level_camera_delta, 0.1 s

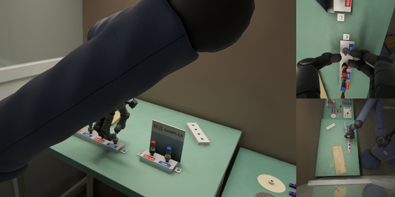R -84 447 738, 0 100 1, -50 1 -87, 18, tips 0 -22 158, 15 20 161, -15 17 159. Base. Camera 501, 3 37 93, 100 -9 0

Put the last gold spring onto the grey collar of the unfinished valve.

R495471517500504500503t500499500i500501500m500503501 B500500500
